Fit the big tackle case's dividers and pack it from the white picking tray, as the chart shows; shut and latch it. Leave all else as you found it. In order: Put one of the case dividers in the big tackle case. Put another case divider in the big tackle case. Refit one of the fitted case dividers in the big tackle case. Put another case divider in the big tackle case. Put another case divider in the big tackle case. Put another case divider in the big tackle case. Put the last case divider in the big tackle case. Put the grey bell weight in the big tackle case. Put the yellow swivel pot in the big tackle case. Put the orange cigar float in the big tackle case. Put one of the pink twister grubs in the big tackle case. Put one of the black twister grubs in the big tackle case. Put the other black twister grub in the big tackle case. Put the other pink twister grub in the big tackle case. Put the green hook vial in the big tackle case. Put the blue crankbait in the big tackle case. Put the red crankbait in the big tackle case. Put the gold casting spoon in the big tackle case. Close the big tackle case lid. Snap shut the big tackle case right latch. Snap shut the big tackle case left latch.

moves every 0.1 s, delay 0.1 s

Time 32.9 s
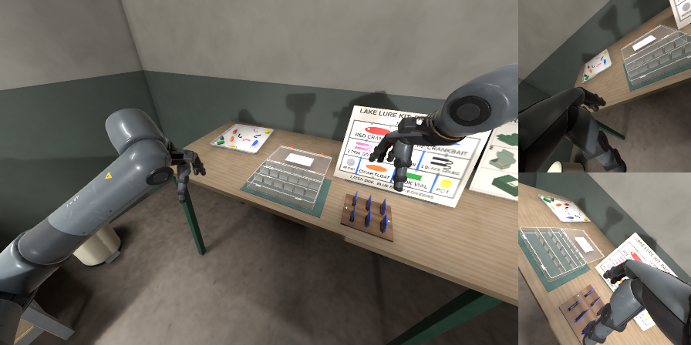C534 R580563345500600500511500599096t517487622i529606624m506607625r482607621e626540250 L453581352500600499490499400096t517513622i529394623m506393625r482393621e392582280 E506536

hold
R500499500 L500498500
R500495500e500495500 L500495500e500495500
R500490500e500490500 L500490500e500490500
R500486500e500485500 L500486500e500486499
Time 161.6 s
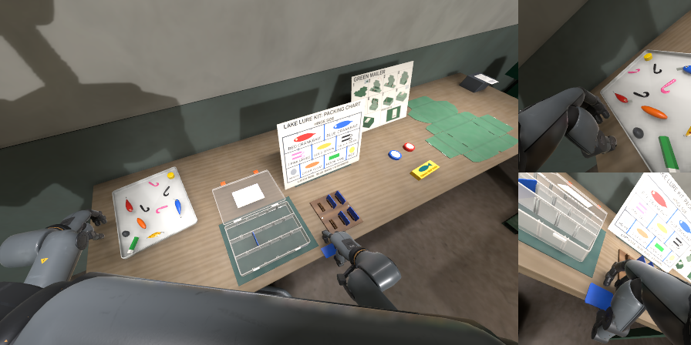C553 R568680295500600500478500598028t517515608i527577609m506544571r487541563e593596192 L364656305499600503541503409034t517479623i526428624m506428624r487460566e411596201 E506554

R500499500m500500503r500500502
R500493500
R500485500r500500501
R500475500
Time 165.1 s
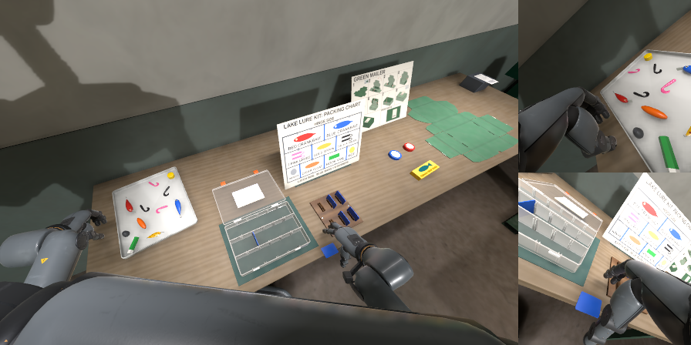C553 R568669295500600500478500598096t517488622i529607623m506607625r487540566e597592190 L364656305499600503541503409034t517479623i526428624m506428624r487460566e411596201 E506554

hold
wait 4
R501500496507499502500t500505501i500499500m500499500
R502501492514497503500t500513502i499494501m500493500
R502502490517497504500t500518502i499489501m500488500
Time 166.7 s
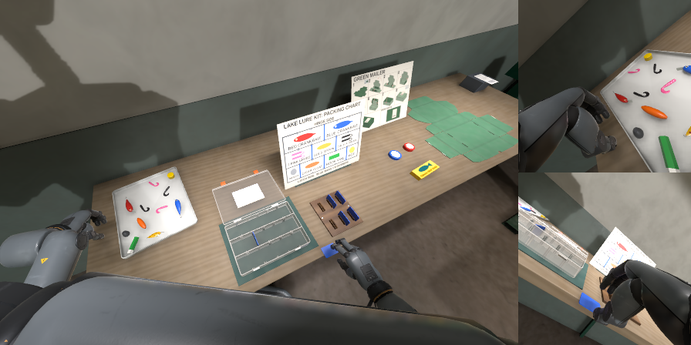C553 R570670287483583552473445579034t517524624i526573625m506576624r487540566e588586177 L364656305499600503541503409034t517479623i526428624m506428624r487460566e411596201 E506554

R502504493517497506500t500503500i500495500m500495500
R502505492516497506500t500500499i500499500m500500499
R503506492516496507500t500504499i500496500m500500499r500500499
R502507493516496507500t500501500i500498500m500498500r500500501
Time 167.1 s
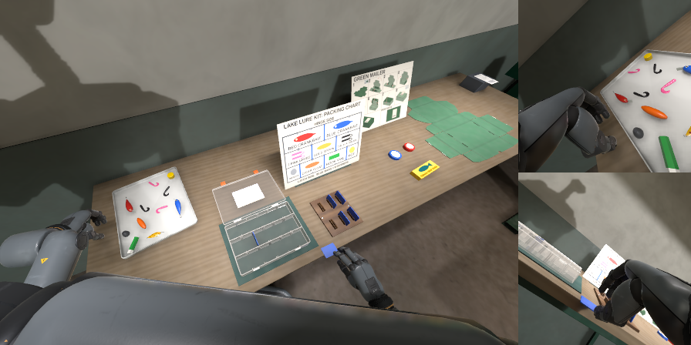C553 R570671284473566570476425562025t517527623i525568625m506569624r487540566e588590181 L364656305499600503541503409034t517479623i526428624m506428624r487460566e411596201 E506554

R502508495515497506500t500502500m500499501r500500499
R501509496511498505500t501505499i500497499m500497500r500500497
R501509497507498504500t500499500i500501500m500499500r500500501
R500505499504499502500i500501500r500500502
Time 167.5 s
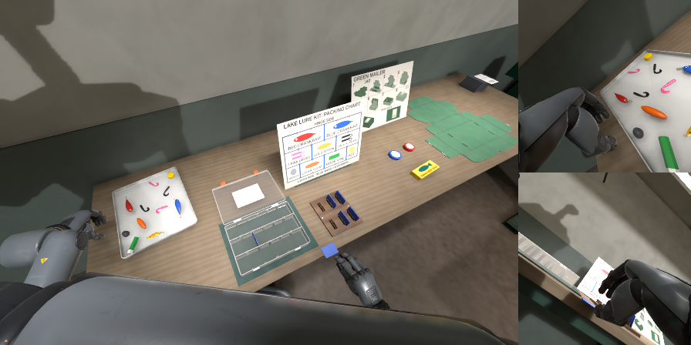C553 R571674282465549580481413545018t517531623i525564624m506567624r487540565e588598188 L364656305499600503541503409034t517479623i526428624m506428624r487460566e411596201 E506554

R500502500r500500502
hold
hold
R497503508
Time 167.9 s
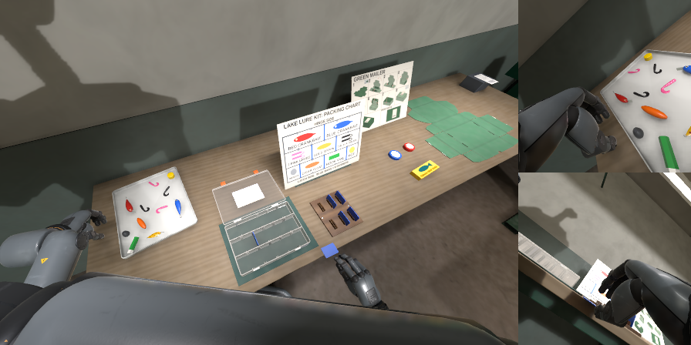C553 R571675282464547581481412543022t517528623i525566625m506566624r487540567e588600191 L364656305499600503541503409034t517479623i526428624m506428624r487460566e411596201 E506554

R493506515
R493507516
R495507512
R496505508
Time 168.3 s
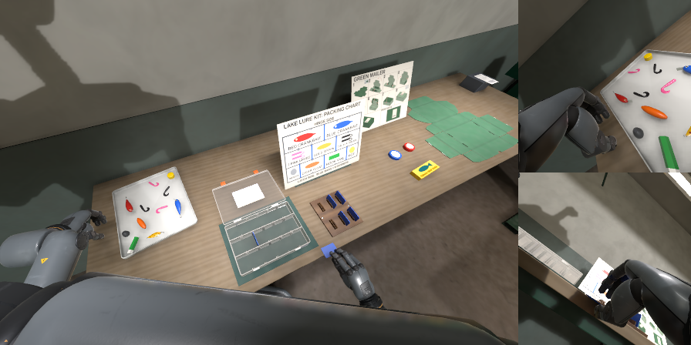C553 R569677288464547581481412543022t517528623i525566625m506566624r487540567e587603194 L364656305499600503541503409034t517479623i526428624m506428624r487460566e411596201 E506554

R498502504
R499501501
hold
R500500500
Rt500502500i500497500m500498500
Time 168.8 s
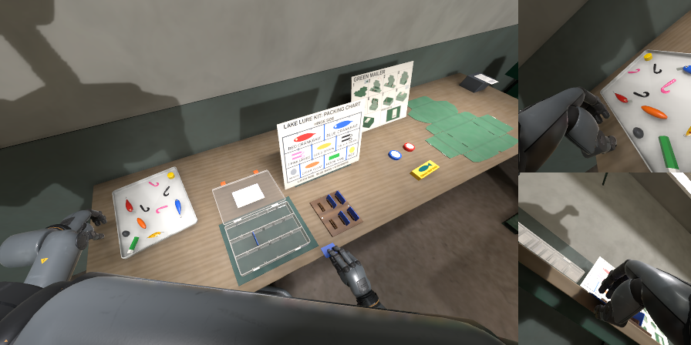C553 R568678289464547581481412543022t517528623i525566625m506566624r487540567e586604196 L364656305499600503541503409034t517479623i526428624m506428624r487460566e411596201 E506554

Rt500505500i500495500m500496500
Rm500496500
Rt500504500i500495500m500496500
Rt500504500i500495500m500496500
Ri500495500m500496500
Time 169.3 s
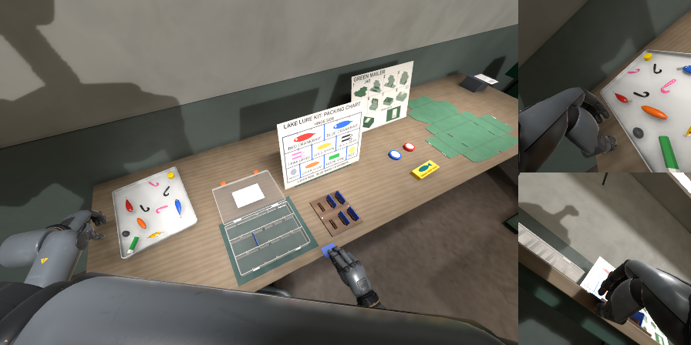C553 R568678289464547581481412543013t517532623i525561625m506562624r487540567e586604196 L364656305499600503541503409034t517479623i526428624m506428624r487460566e411596201 E506554

Rt500504500i499495500m500495500
Rt500504500i499495500m500495500
Rt500504500i500495500m500495500
Rt500499500i500499499m500495500
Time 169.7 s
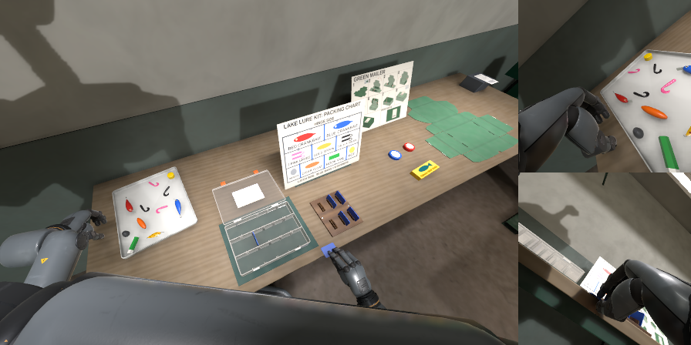C553 R568678289464547581481412543003t517536624i524555625m506556624r487540567e586604196 L364656305499600503541503409034t517479623i526428624m506428624r487460566e411596201 E506554

Rt501504499i500497499m500499500
Rt501510497i500494498m500498498r500500498
Rt502516494i499492497m500496496r500500497
Rt502516494m500494496r500500497
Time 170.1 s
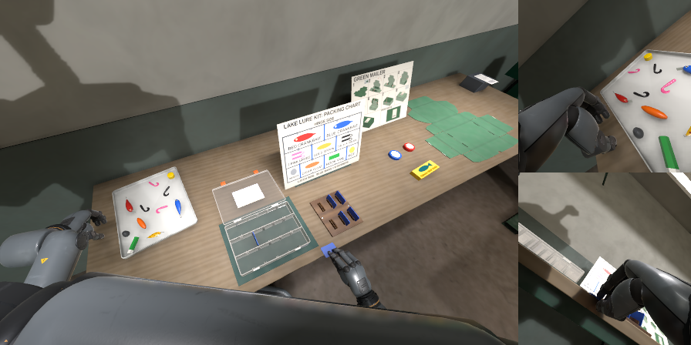C553 R568678289464547581481412543001t517537624i524554625m506554625r487540566e586604196 L364656305499600503541503409034t517479623i526428624m506428624r487460566e411596201 E506554

Ri499491496r500500497
Rm500493497r500500497
Rr500500497
Rr500500497
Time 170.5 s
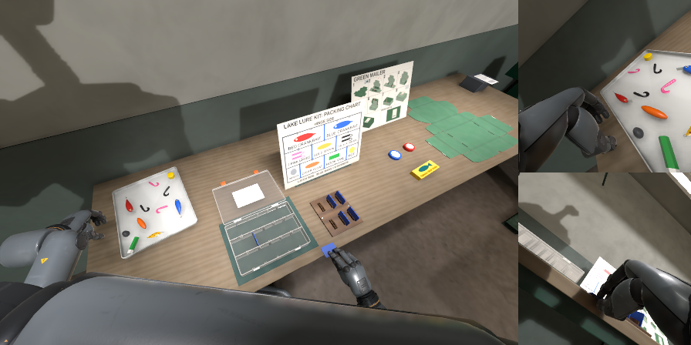C553 R568678289464547581481411543000t517539623i524554625m506554624r487540562e586604196 L364656305499600503541503409034t517479623i526428624m506428624r487460566e411596201 E506554

hold
Rr500501497
R500498500
R501495499
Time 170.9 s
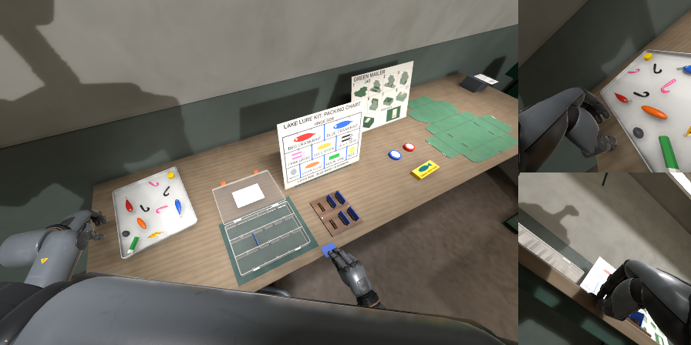C553 R568678289464546581481411542000t517538623i524554625m506554624r487541559e586604196 L364656305499600503541503409034t517479623i526428624m506428624r487460566e411596201 E506554

R501491498r500501499
R501487497
R501484497
R502481497500499500500
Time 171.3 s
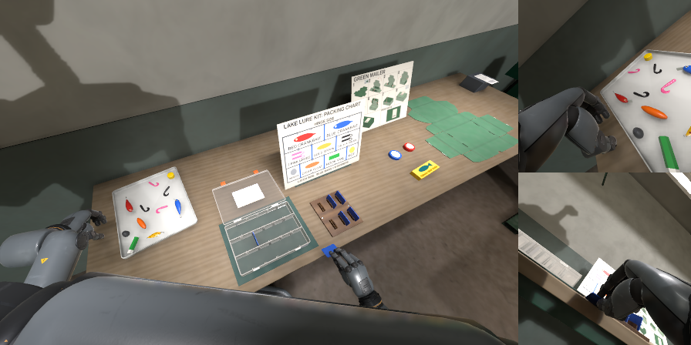C553 R568674289464547581481412543000t517540622i524553625m506554624r487542557e587602193 L364656305499600503541503409034t517479623i526428624m506428624r487460566e411596201 E506554

R502474499498496499500
R500466501495491497500
R496459504491483494500
R490459508488477492500
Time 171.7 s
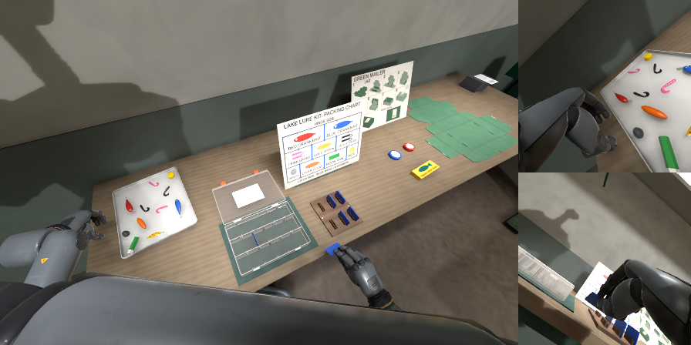C553 R569663288460551576476414545000t517540622i524553625m506554624r487542557e593593187 L364656305499600503541503409034t517479623i526428624m506428624r487460566e411596201 E506554

R479467514487474490500
R468478518487473489500
R462487521488473487500
R460494522490473486500
